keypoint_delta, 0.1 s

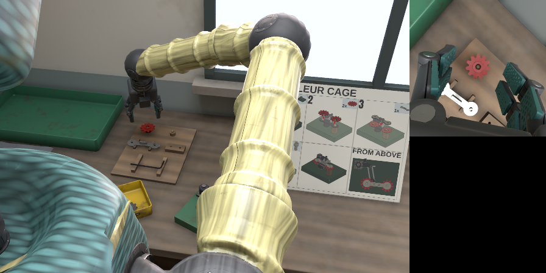R -198 799 1136, -9 93 37, 97 0 24, 70. Camera 897, -1 62 78, 100 1 0

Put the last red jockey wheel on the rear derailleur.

R500501515500501502500500502
